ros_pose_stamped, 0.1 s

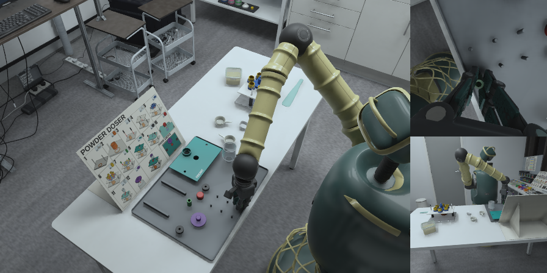R 431 153 35, 0 0 -100, 83 -56 0, 13. Base. Camera 160 798 1185, 37 -55 -75, -84 -55 -1
pose: {position: {x: 0.4314, y: 0.1528, z: 0.0348}, orientation: {x: 0.883, y: 0.469, z: 0.000, w: 0.000}}
gripper: {position: 0.0130}
base: {forward: 0.0000, left: 0.0000, turn_left: 0.000}

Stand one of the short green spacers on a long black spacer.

pose: {position: {x: 0.4315, y: 0.1526, z: 0.0527}, orientation: {x: 0.883, y: 0.469, z: 0.001, w: 0.000}}
gripper: {position: 0.0086}
base: {forward: -0.0002, left: 0.0001, turn_left: 0.000}
